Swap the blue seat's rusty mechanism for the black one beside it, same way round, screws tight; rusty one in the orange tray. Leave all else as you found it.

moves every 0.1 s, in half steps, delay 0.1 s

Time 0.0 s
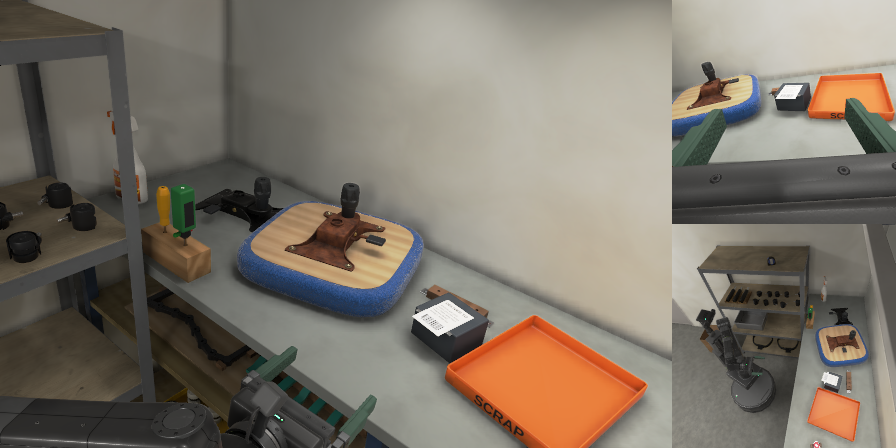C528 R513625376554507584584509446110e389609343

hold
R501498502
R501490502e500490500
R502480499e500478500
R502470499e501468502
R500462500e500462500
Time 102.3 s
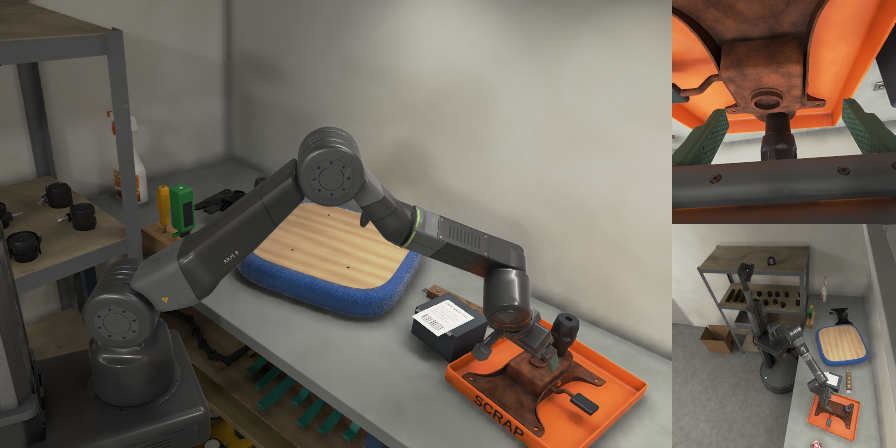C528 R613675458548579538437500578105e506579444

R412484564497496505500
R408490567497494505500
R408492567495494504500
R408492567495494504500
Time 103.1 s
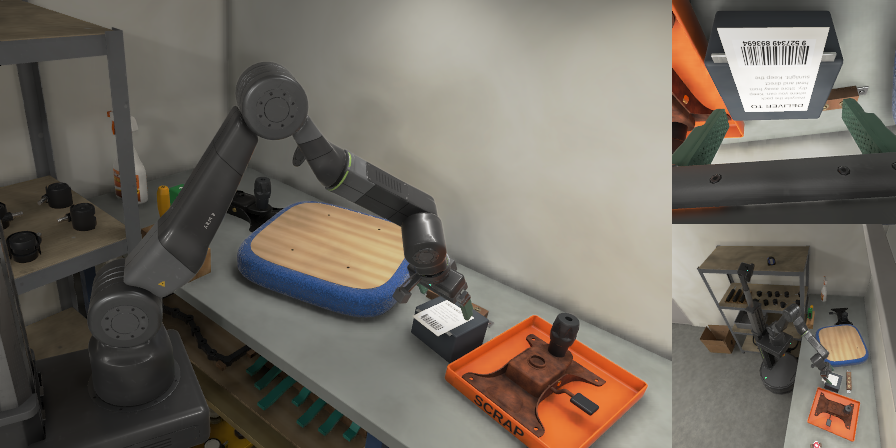C528 R575670485540584537431501573105e481560457

R408494567495494504500
R409494566497494505500
R409492566497494505500
R409492566497494503500
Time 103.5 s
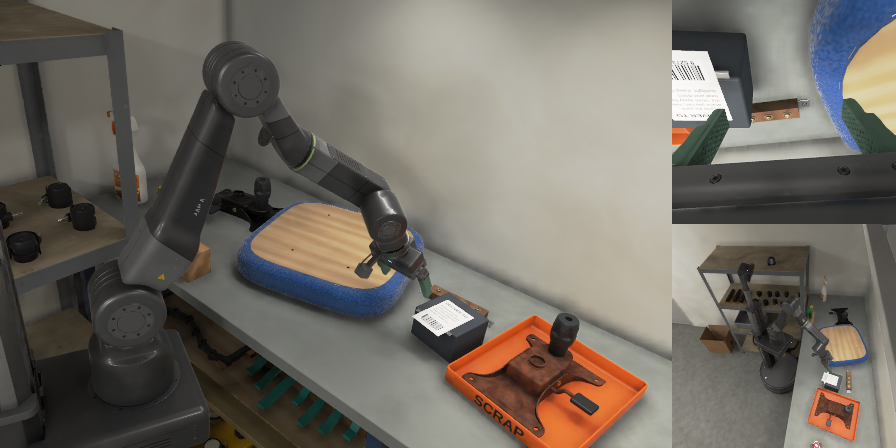C528 R555669500536586536428501570105e468554462

R408492565497494503500
R408492565497494505500
R408492565497494505500
R408494565495494504500
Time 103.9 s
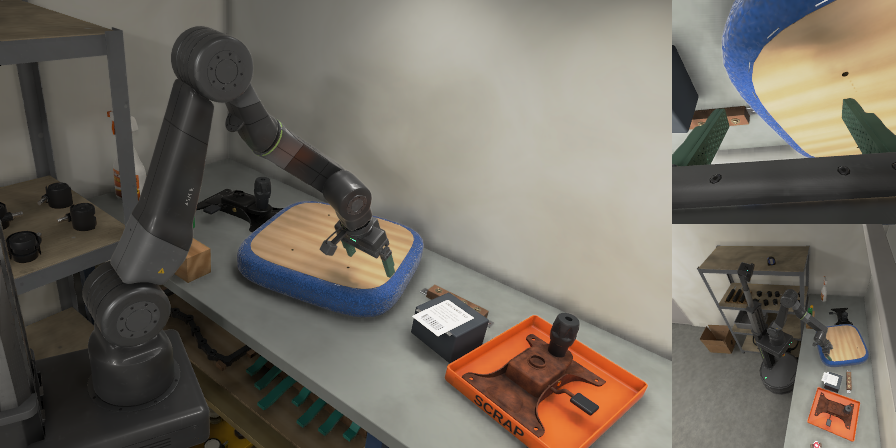C528 R536667514532588535425501567105e457551466

R409494563497494503500
R409494563498494504500
R409492563497494505500
R408492565495494504500
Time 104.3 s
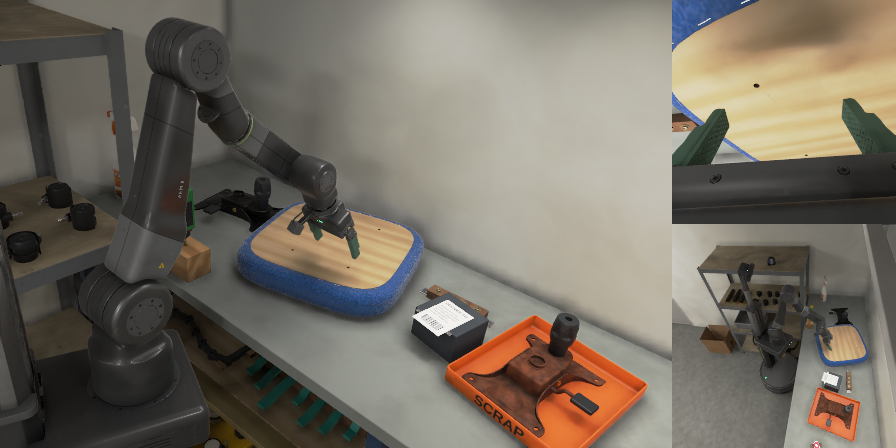C528 R516666529528590533423501563105e447549468

R409494566495494504500
R411494565497494505500
R411492565498494504500
R409492563497494503500
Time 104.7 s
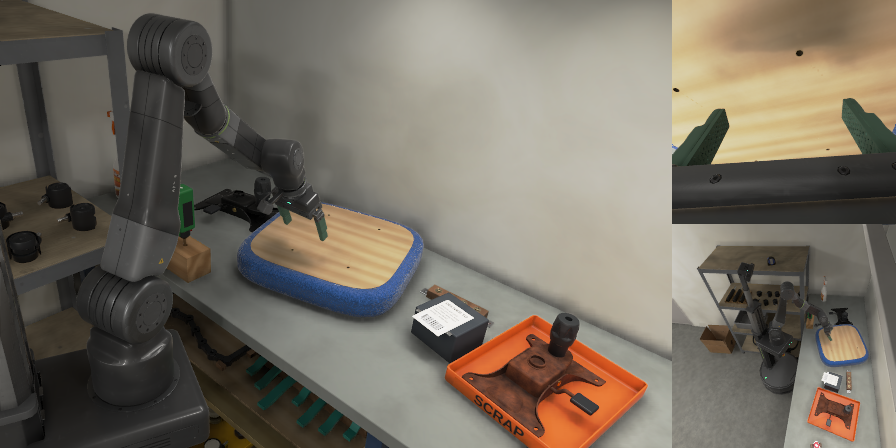C528 R496665543524592531420501560105e440549472

R409494563495494504500
R409494563497494505500
R409492563497494505500
R411492562495494504500
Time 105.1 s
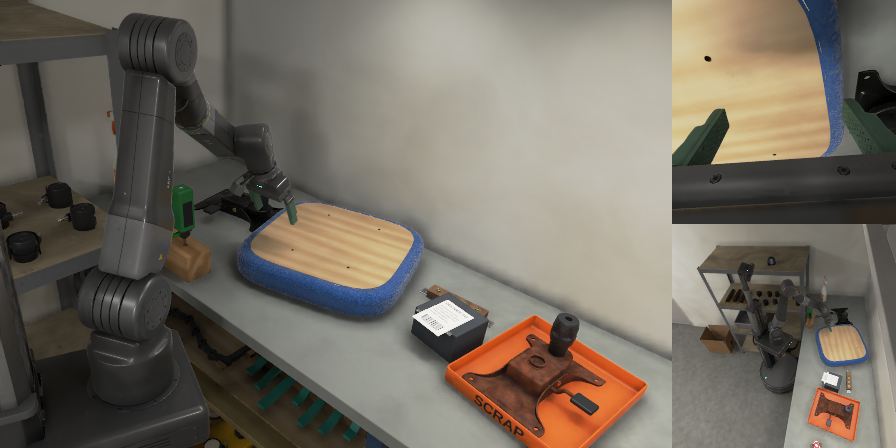C528 R477663558521593529418501557105e433550477

R412494564495494504500
R411492565495494504500
R409492563495494504500
R411492562497494503500
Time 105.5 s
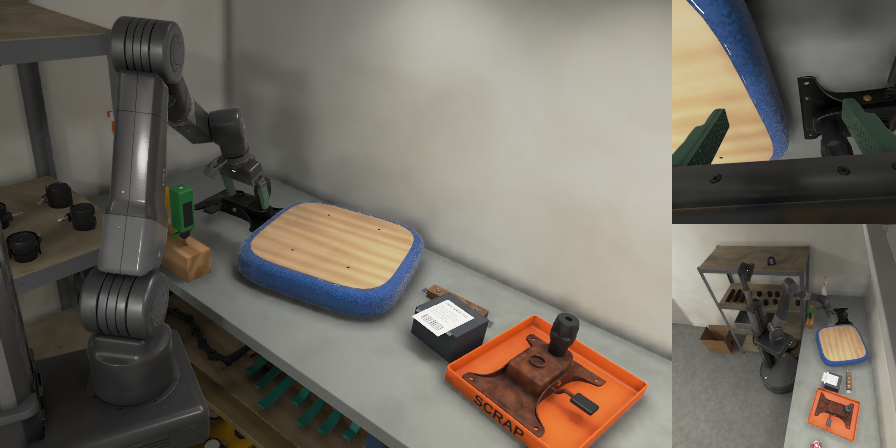C528 R457662572518595526415501553105e427552485

R414492562498494504500
R418494558497494505500
R428494551
R447494537498498501500
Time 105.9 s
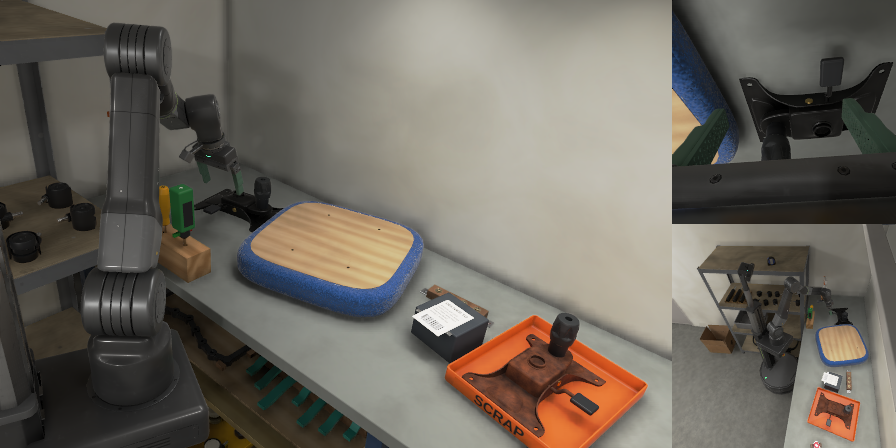C528 R438661586514596524413501550105e420557493

R468496521498498501500
R486498509
hold
hold
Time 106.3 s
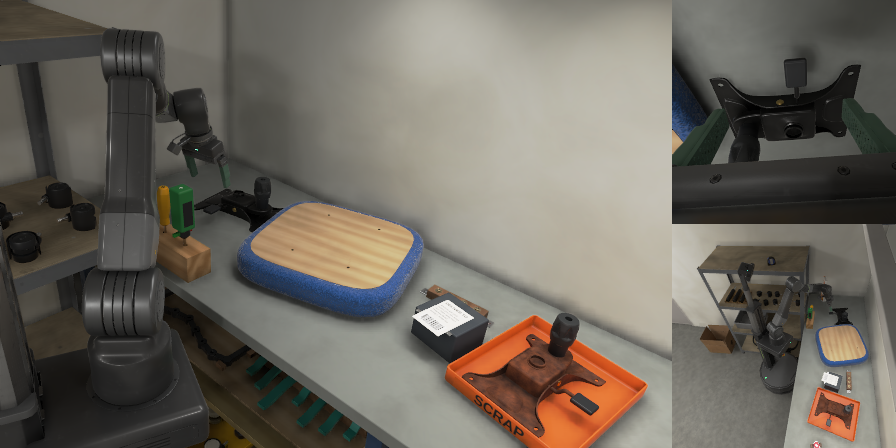C528 R430660592513596523413501549105e417560497

hold
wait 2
R503498495
hold
R503498497
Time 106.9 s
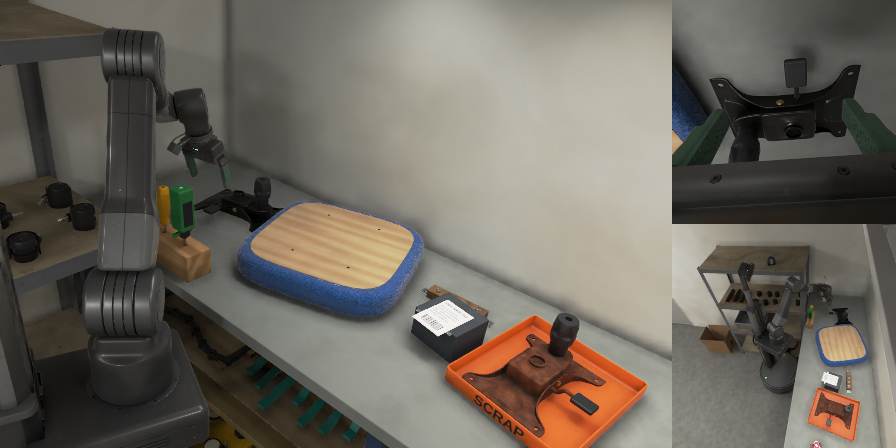C528 R430660592513596523413500548105e417560497

hold
hold
R503500500500504500500
R504502505500510500500
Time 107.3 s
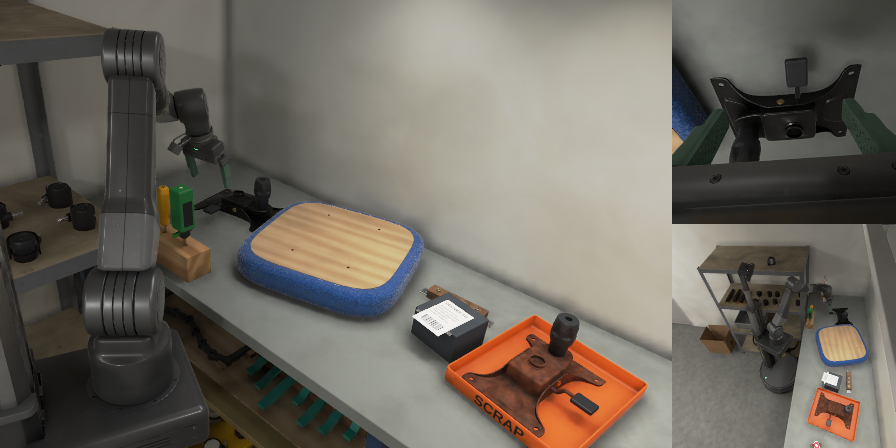C528 R431660592513596523413500549105e417560497

R507506512502518499500
R510508518502526499500
R512512521502532499500
R514512522502536499500
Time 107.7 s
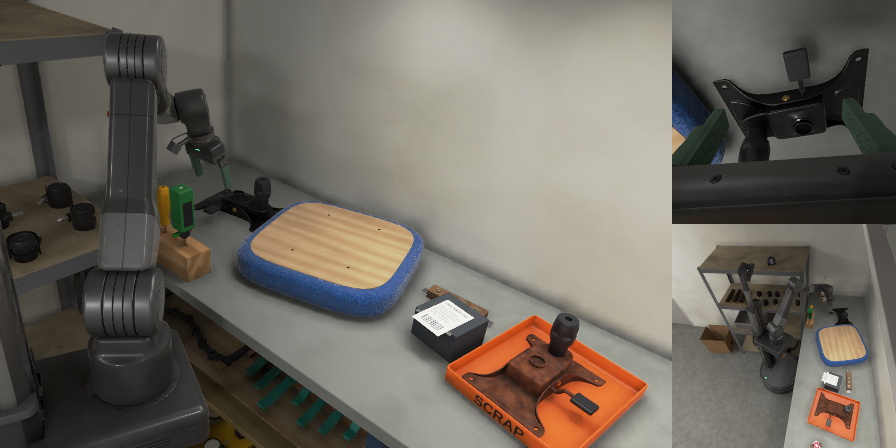C528 R432662595517596521421501562105e417562501

R514512522502536499500
R514510522503536500500
R514512522503536497500
R514512522503536497500
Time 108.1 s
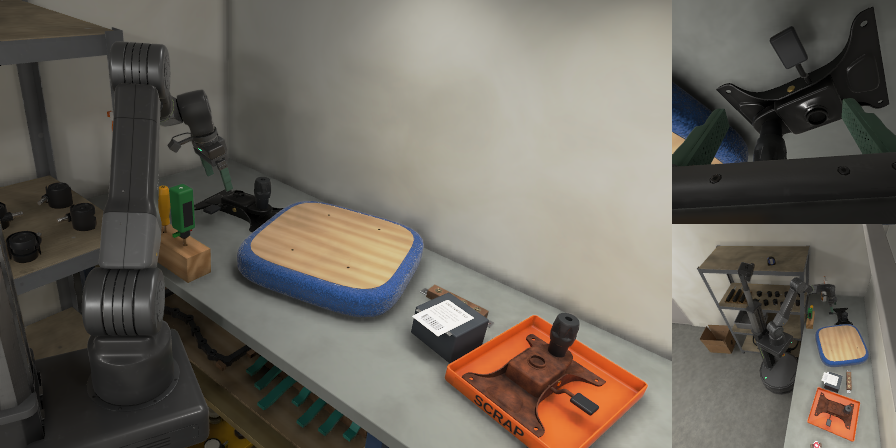C528 R435664601523596516441500581105e416567507

R512512524502536499500
R514512522502538499500
R514512522502538499500
R512512524502536499500
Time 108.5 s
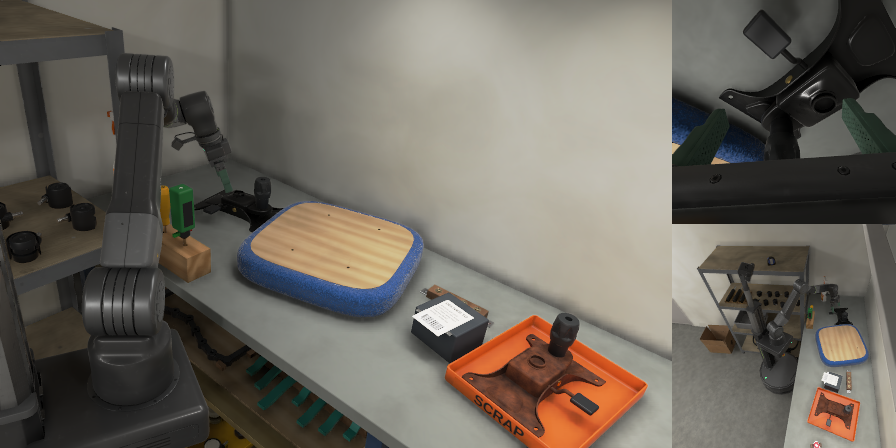C528 R438668606528595510467500594105e416574515

R512512524500536497500
R511512522500536497500
R511510522500536497500
R512510521502536499500
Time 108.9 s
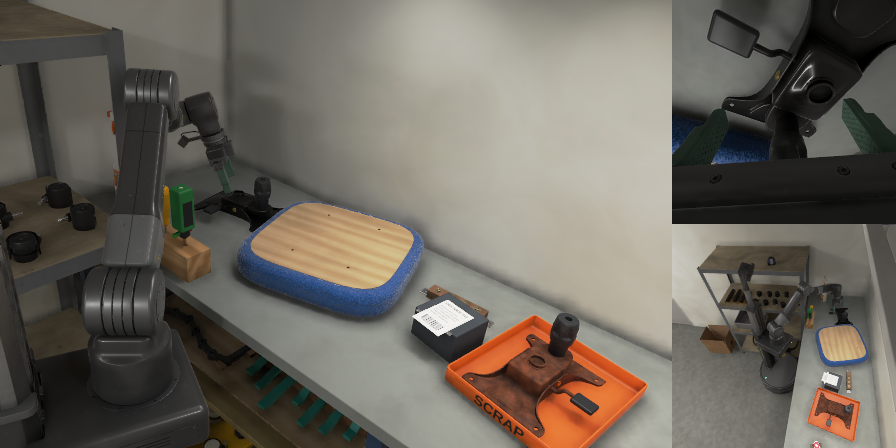C528 R440670612532595502494500600105e416583523

R512512521502536499500
R512512521500536497500
R511512522500536497500
R510512521500536497500
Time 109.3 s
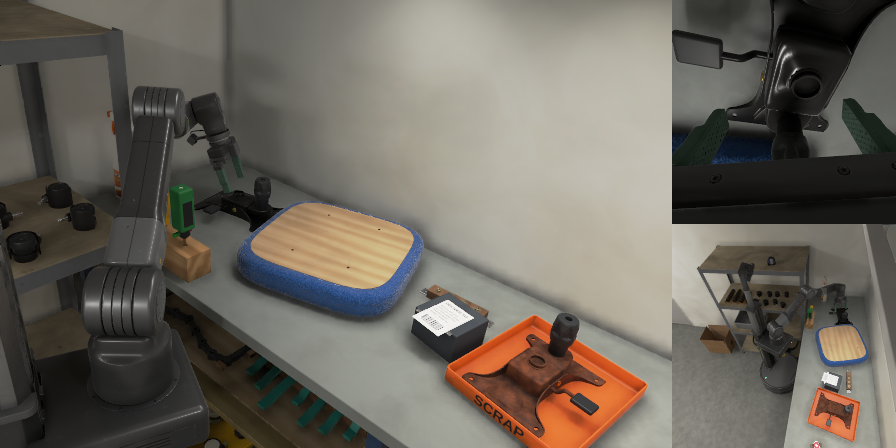C528 R443673617532594493521500598105e416593531

R510512518499534498500
R509510516500530500500
R505506512500520500500
R502502506502512499500
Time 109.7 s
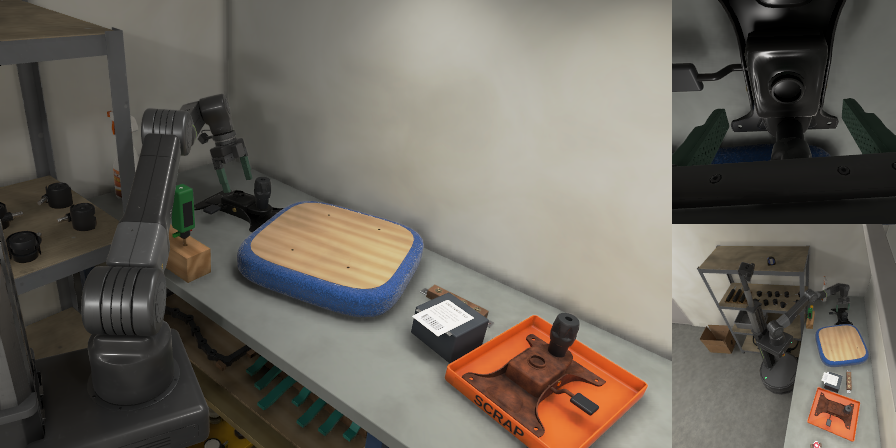C528 R445676622530594485544500590105e418608539

R501500502502506499500
hold
hold
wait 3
R499496496
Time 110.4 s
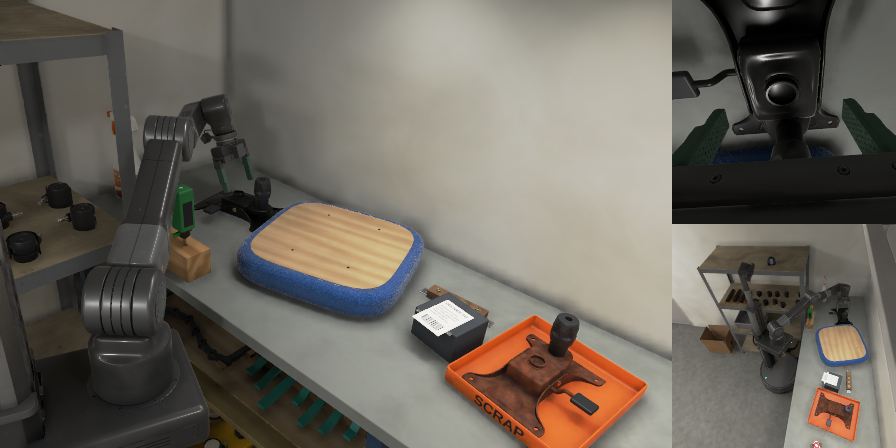C528 R445676622530594484548500588105e418612540

hold
hold
hold
R502506496
R503516495
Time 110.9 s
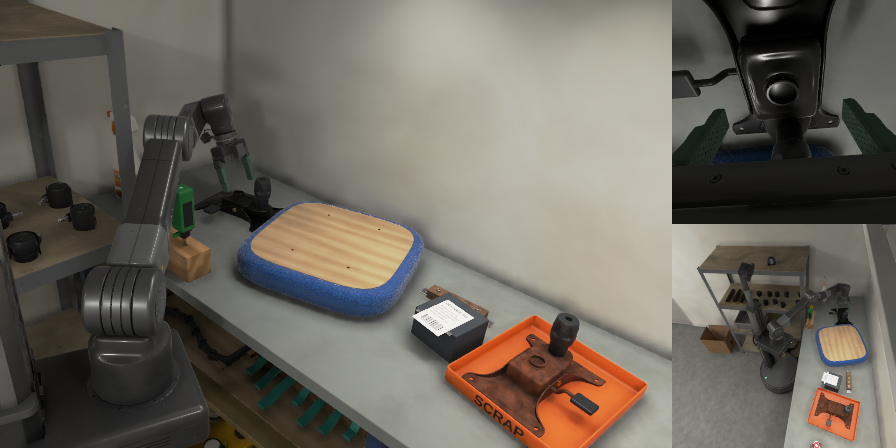C528 R445676622530594484548500588105e418612540

R509528492
R512538490
R514546488
R514546488
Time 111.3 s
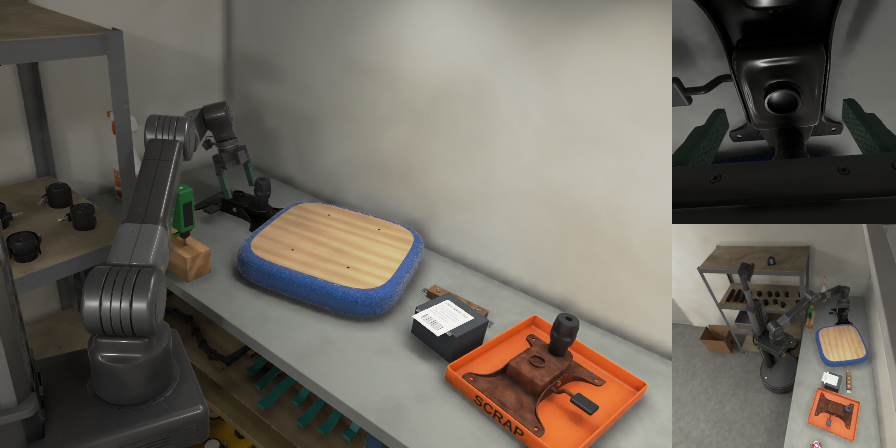C528 R447682621530594484548500588105e419612540

R512540490
R509530492500500500500
R505516493
R503508495
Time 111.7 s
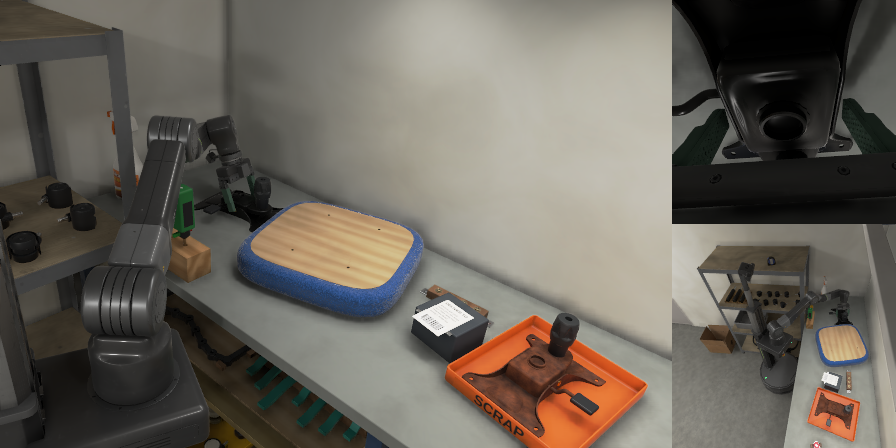C528 R450691620530594484548500588105e420613541

R502502496
hold
R499498498500500500460
R499498498500500500460
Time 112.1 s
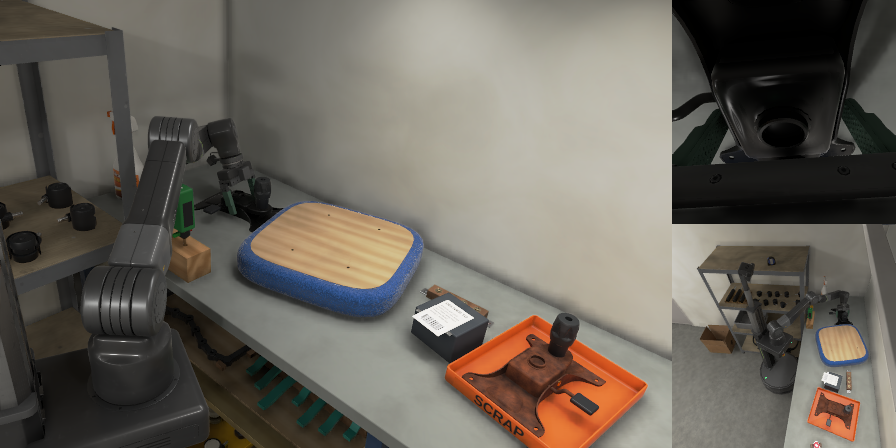C528 R450693619530594484548500588105e421613541

R499498496500500500460
R499498496
R500498497500500500460
R500498497500500500490
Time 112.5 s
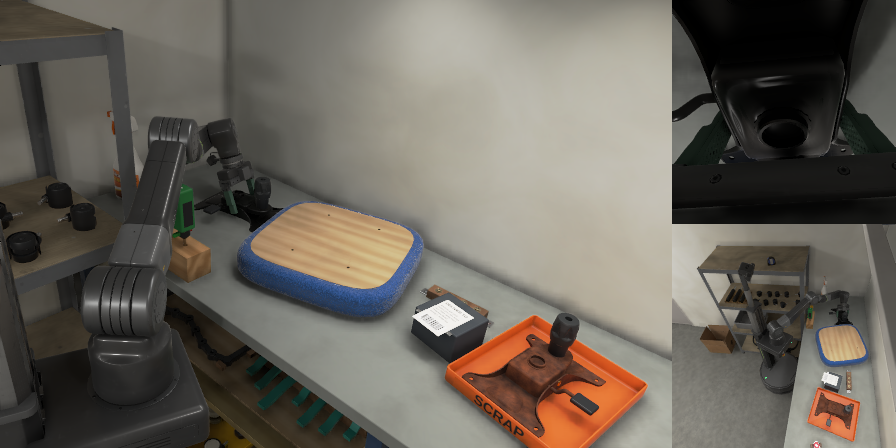C528 R450693620530594484548500588094e421613541

R500498497500500500490
R500498497500500500490
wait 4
R500494497
R500488497
R502476496
R502458493500498500500
R506428492502496499500
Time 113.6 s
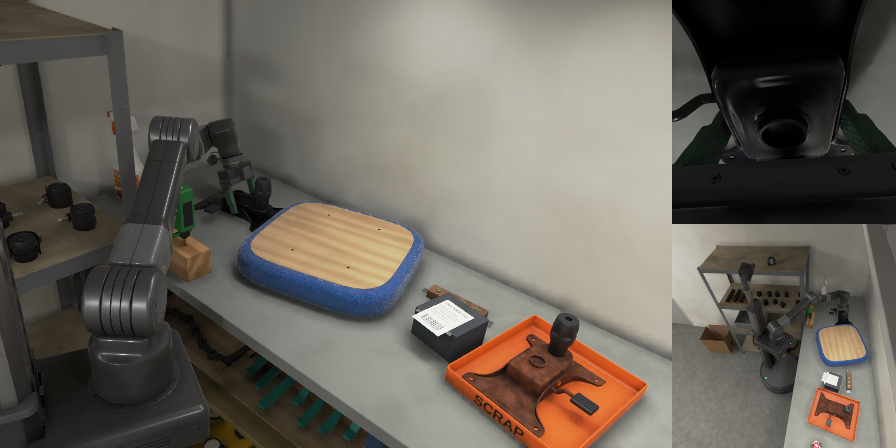C528 R451692619529594483547501588094e421612541

R510400487500492497500
R519400479500486497500
R529416473499480498500
R542442462499472498500
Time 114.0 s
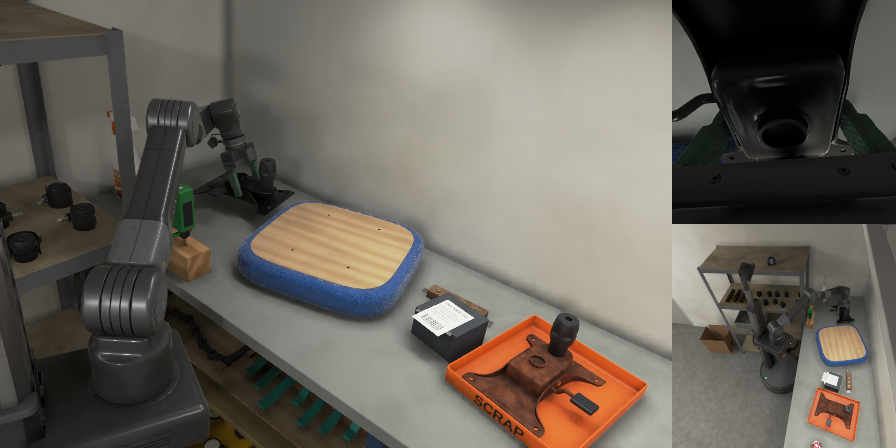C528 R454675616531594487540500592094e422601536

R549462459499468498500
R552476453500466497500
R555482451500464497500
R555484451499464498500
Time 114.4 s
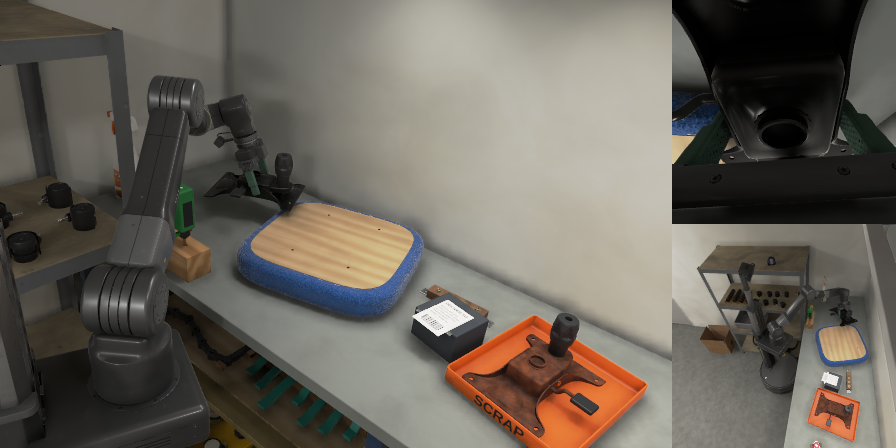C528 R465670608533594495515500599094e427586526

R555484451499464498500
R554486452500464497500
R554484452500464497500
R554484452500464497500
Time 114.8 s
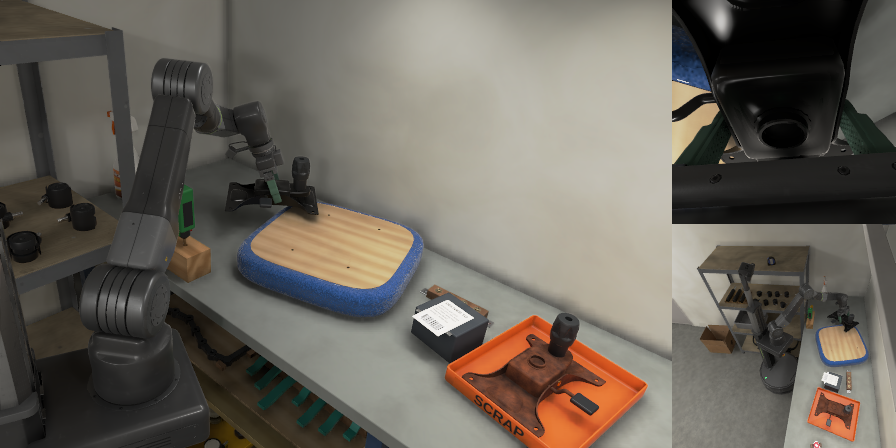C528 R478669598533594505486500599094e433575516

R554484452502464499500
R554484449500464497500
R554482449500466497500
R552484451500466497500
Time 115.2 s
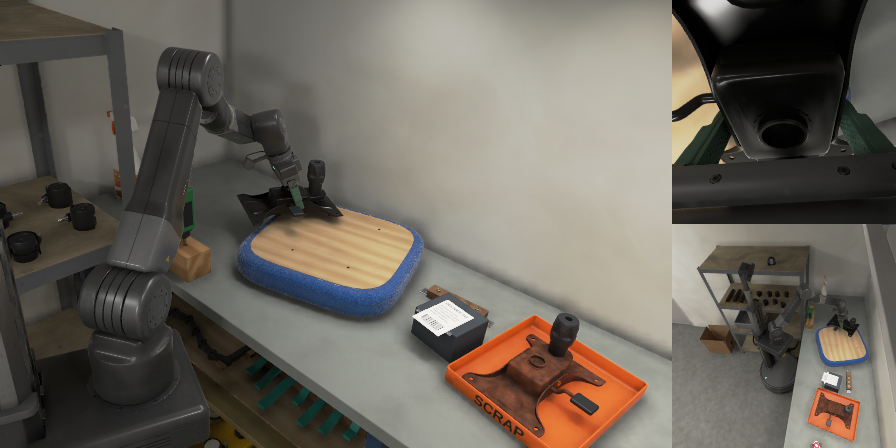C528 R490668588531594514458500591094e439568507

R554484452502464499500
R554484449502464499500
R554484449500464497500
R552484451500464497500
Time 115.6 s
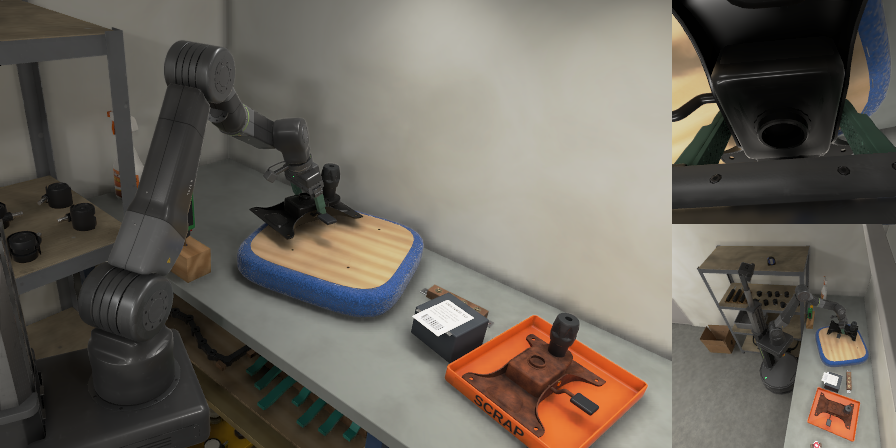C528 R502668578525594522435500576094e445563499

R552484451502464499500
R554484449502464499500
R552486451500464497500
R543494458500470497500
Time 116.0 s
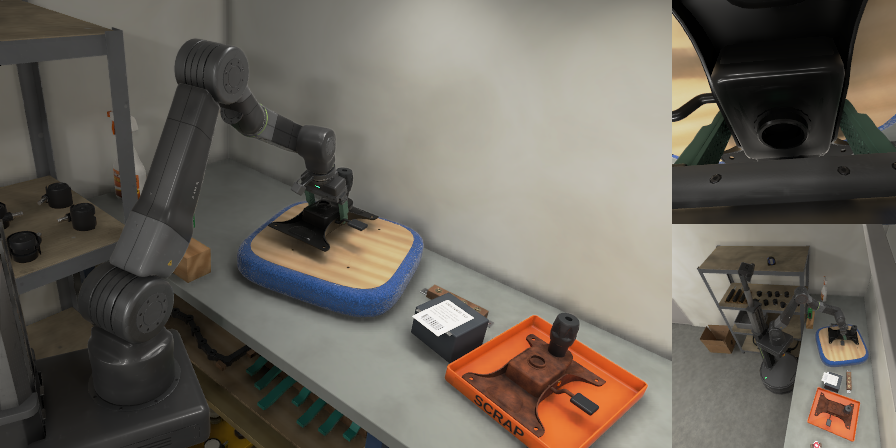C528 R514667568518594528416500554094e452560492

R534502466503478497500
R522510476503486497500
R510514487502494499500
R502512493
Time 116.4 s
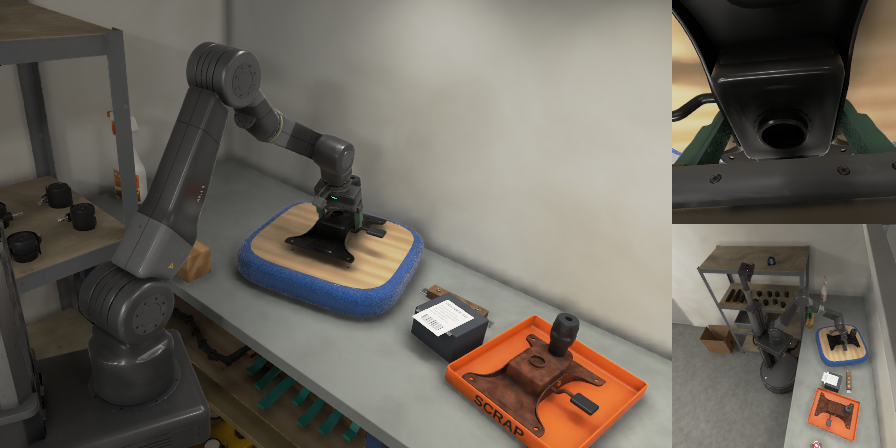C528 R521670562514594531409500541094e458561490

R499504496
R499494496
hold
hold
R497490497502498499500
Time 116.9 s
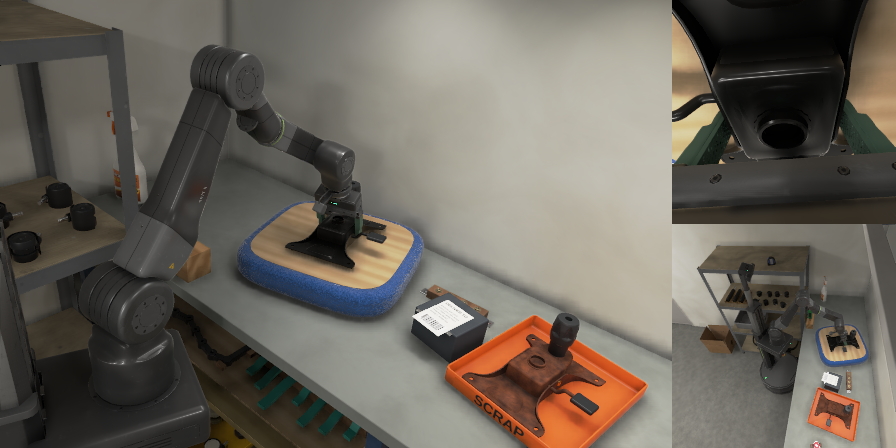C528 R521673562514594531409500541094e459562491

R497494497
R499498496
R499498496
R499496496
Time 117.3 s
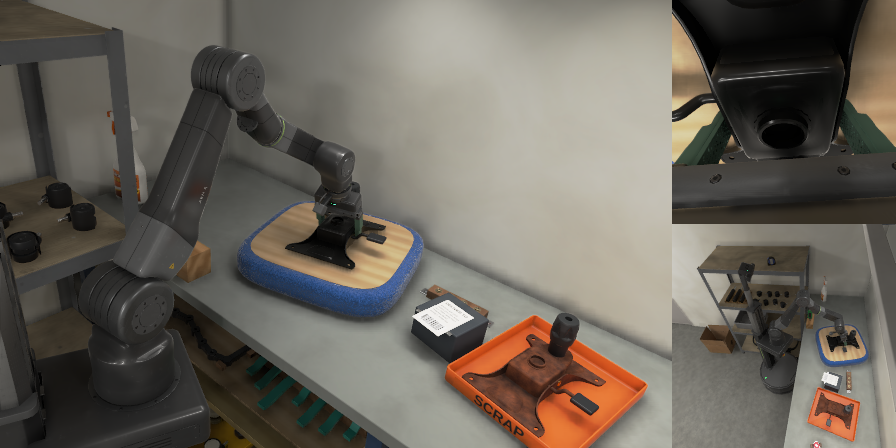C528 R521674562514594531408500540094e459563492

R497502497502500499511
hold
hold
hold
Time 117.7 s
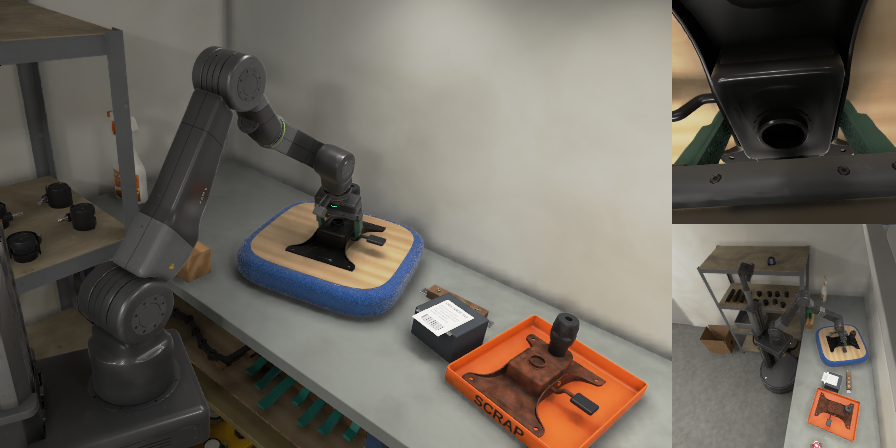C528 R521675562513594531408500540095e460563492

hold
hold
hold
hold
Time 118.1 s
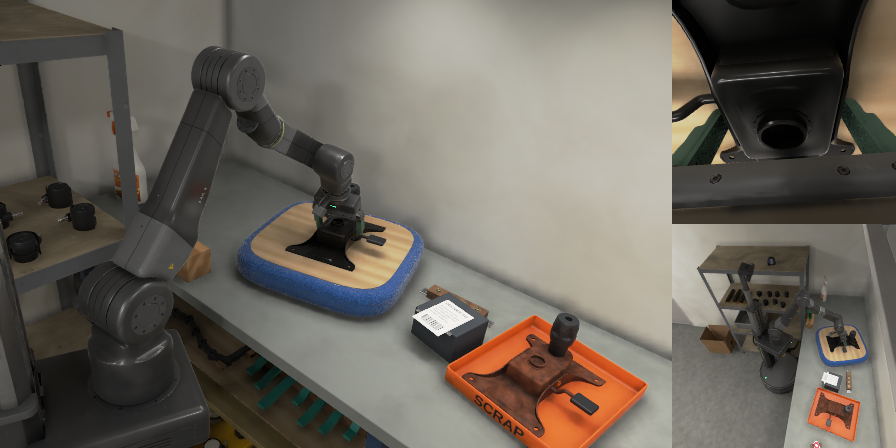C528 R521675562514594531408500540105e460563492

R498490494
R497476490
R494458484
R491444476
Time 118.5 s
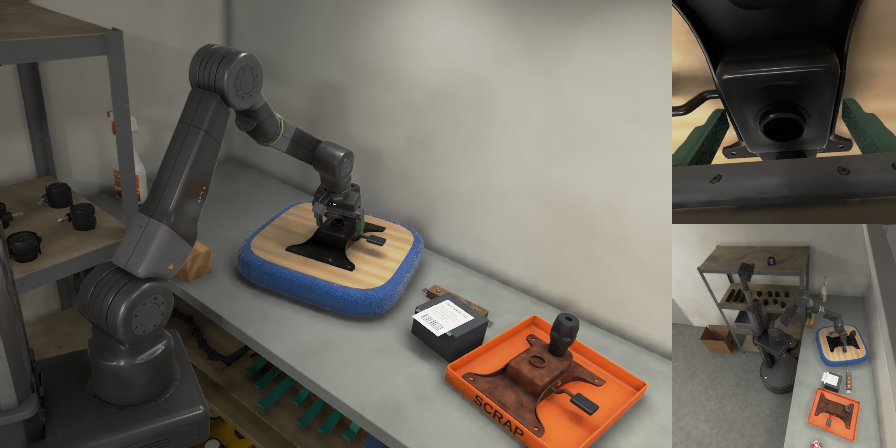C528 R521672561514594531408500540105e459562491

R487434469
R484430459498500501500
R478434446497500503500
R472440432494500502500
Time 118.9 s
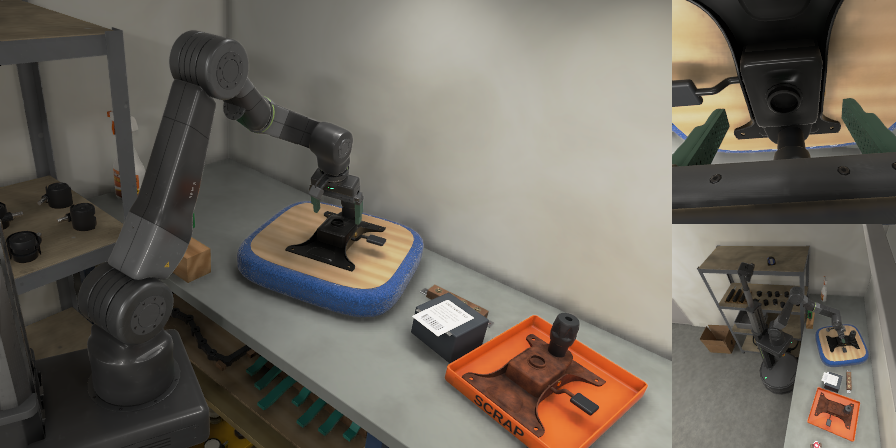C528 R518658554514594531408500540105e453555482

R467446421494500502500
R466450416493500504500
R469456419493500504500
R473462431494500502500
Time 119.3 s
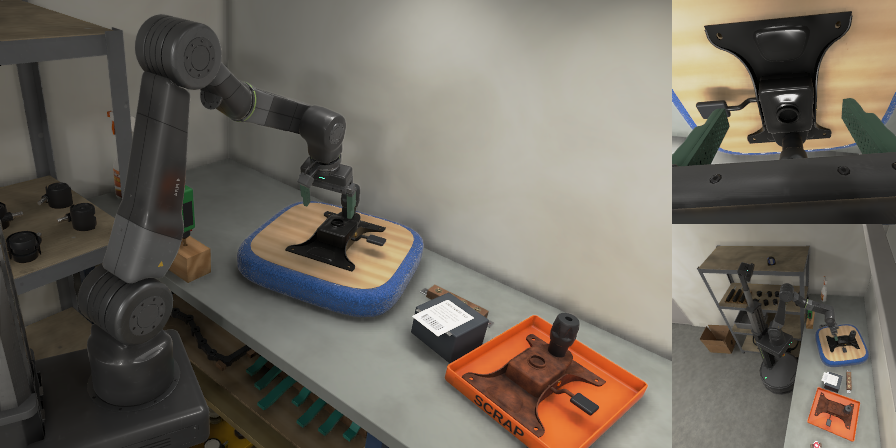C528 R511647537512596527408500540105e445548467

R480472451496500501500
R487482469496500501500
R493492485
R498498494
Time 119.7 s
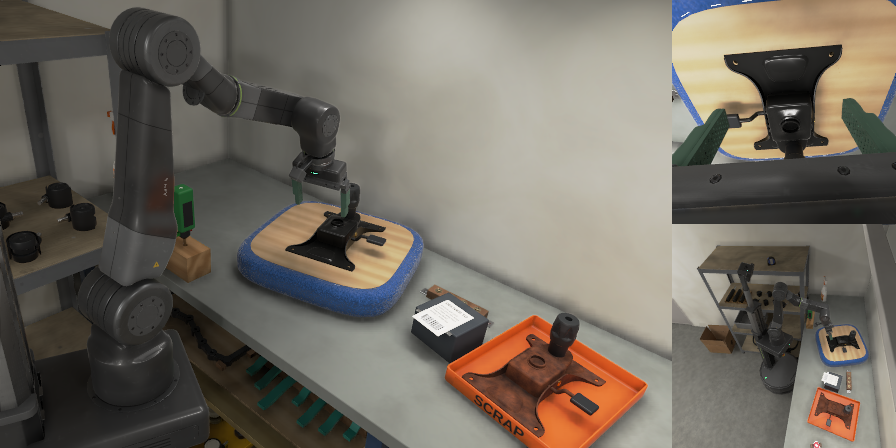C528 R507642527511597524408501540105e439545458

hold
hold
hold
hold
R512504498500504500460
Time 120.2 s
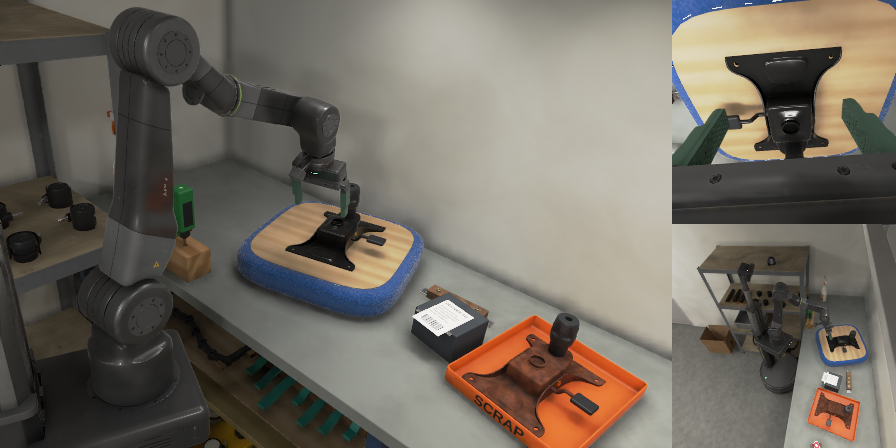C528 R507642527511597523408500540105e438545458

R526510497498506501460
R549518493497512503460
R569526492494516502500
R586534490493520504500
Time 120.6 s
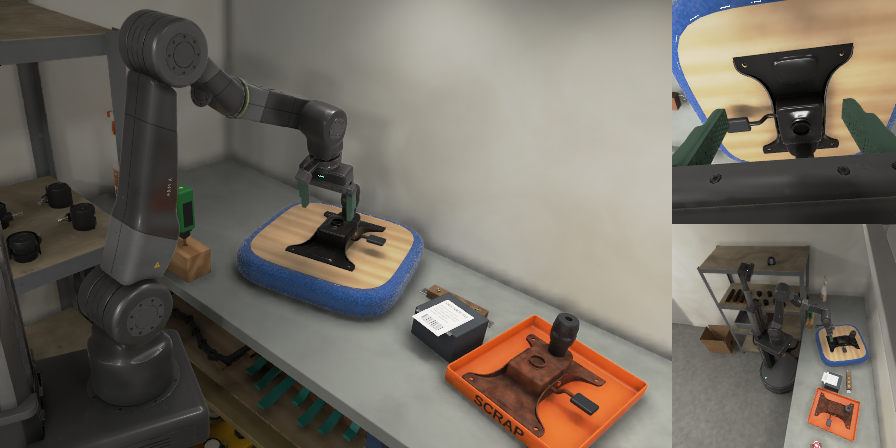C528 R513644527511597522410500544105e442546461

R594536491493522504460
R597536488493524504460
R596536487493524504460
R596538487494524505460
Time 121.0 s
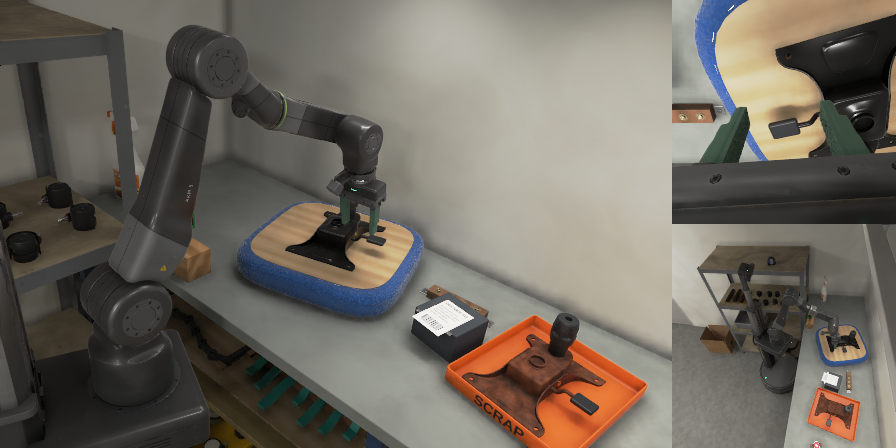C528 R533652525510598514419500558065e457552471

R595538488495522504470
R595536488495522504500
R595536488494524505500
R596536490494524505500
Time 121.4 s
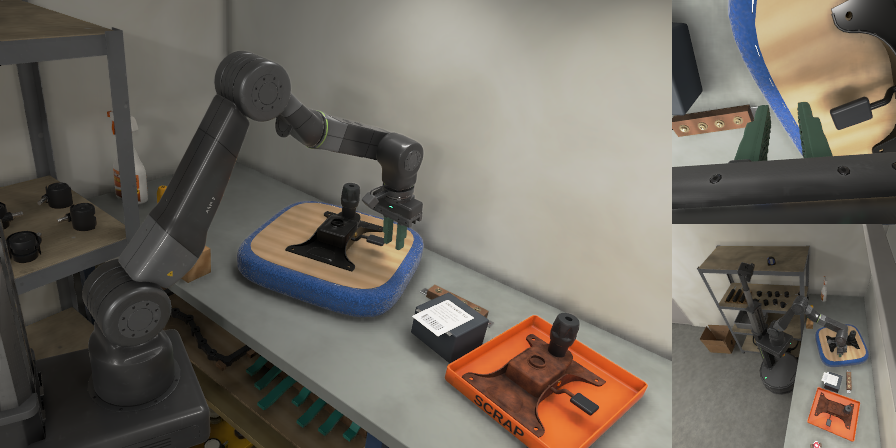C528 R554660523508599508430500571018e474563479

R594538491494522505500
R592538491495522507500
R590542489497522505500
R580548490497520505500
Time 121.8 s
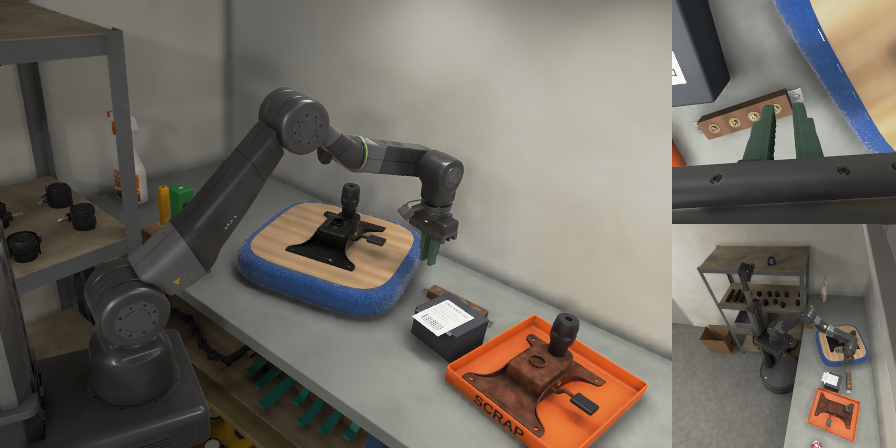C528 R575669521504600503444500583015e492579485

R564554493498516504500
R545554494498512501500
R526548497
R510534499500502500500
